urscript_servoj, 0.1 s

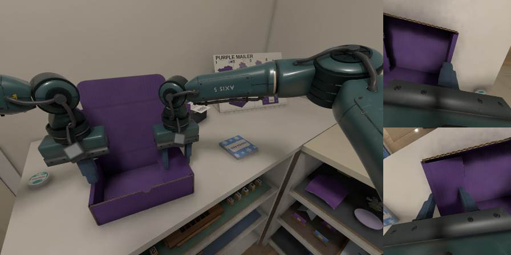R joints 112 25 -111 92 -69 77 -125, 473 -83 60, -1 4 -100, -12 99 4, 53. L joints 121 31 -116 101 -66 77 -114, 448 125 87, 1 0 -100, -10 100 0, 0. Torso joints 243. Base. Camera 113 -25 395, 82 -23 -52, -27 -96 0
servoj([1.9494, 0.4323, -1.9324, 1.6096, -1.2034, 1.3454, -2.1824]) # right
rq_move(132) # right
servoj([2.1115, 0.5436, -2.0287, 1.7622, -1.1437, 1.3424, -1.9815]) # left
rq_move(255) # left
set_torso([0.243])
set_base([0.000, 0.000, 0.0000])

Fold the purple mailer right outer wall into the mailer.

servoj([1.9446, 0.3813, -1.9722, 1.5919, -1.2460, 1.3729, -2.1557]) # right
rq_move(150) # right
servoj([2.0822, 0.5398, -2.0494, 1.7647, -1.1646, 1.3157, -1.9795]) # left
set_torso([0.242])
set_base([0.000, 0.000, -0.0001])
